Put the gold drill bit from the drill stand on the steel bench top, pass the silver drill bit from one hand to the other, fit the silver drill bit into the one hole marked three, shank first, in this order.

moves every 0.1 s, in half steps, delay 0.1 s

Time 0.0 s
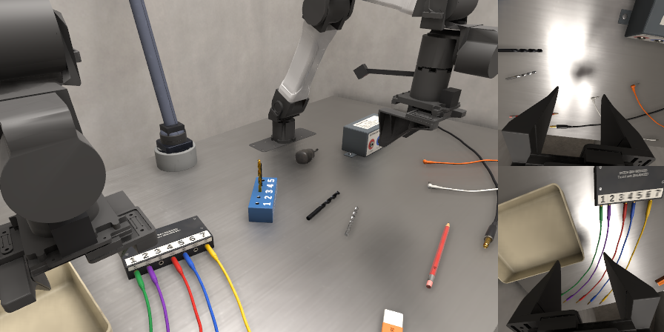C527 R450570331498600503580499560075 L568571420498600501580501560075

hold
E510494
E536478
E568459
E593444
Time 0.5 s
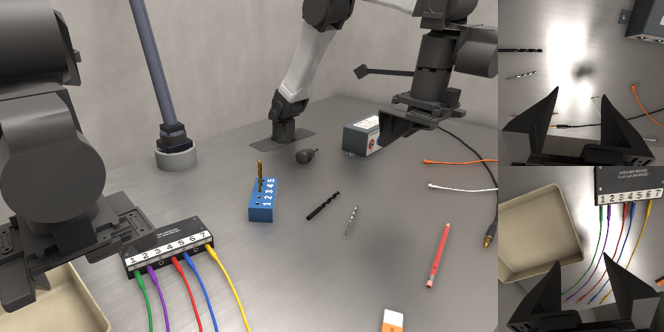C527 R450570331498600503580499560075 L568571420498600501580501560075

E600440
E587448
E557466
hold
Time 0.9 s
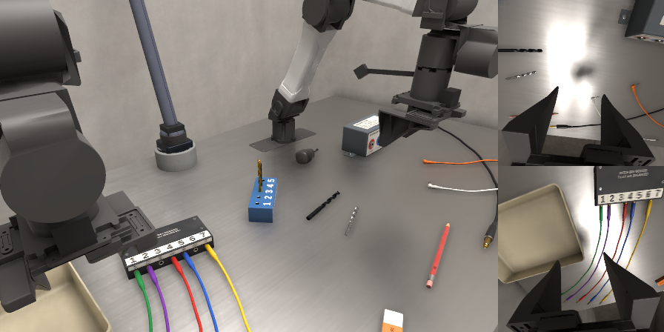C527 R450570331498600503580499560075 L568571420498600501580501560075

hold
hold
hold
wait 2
L478498496490506497496
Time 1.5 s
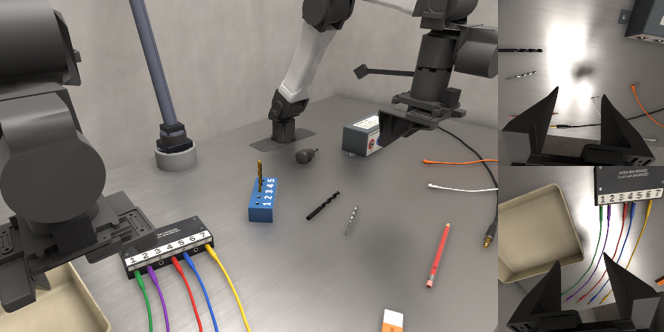C527 R450570331498600503580499560075 L568571420498600501580501560075

L453494492478514493490
L432492491469518491500
L423490486464520488494
L423492486464520488500
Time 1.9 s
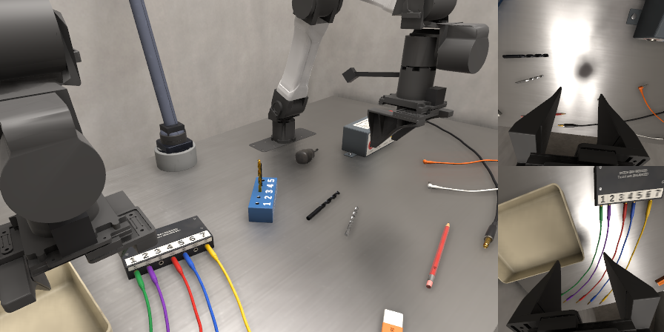C527 R450570331498600503580499560075 L559571418502599488584505554059

L423496489466520489494
L422498490464520490500
L422500490464520490494
L423498492466518489500
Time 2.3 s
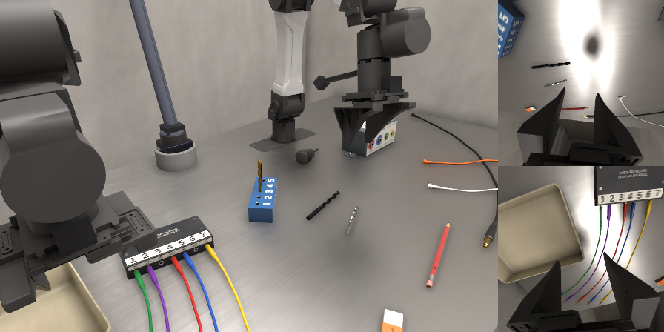C527 R450570331498600503580499560075 L545570416506593465591509540047

L426496491464518488495
L428496492464518488500
L426496494464520488494
L425496493466520489500
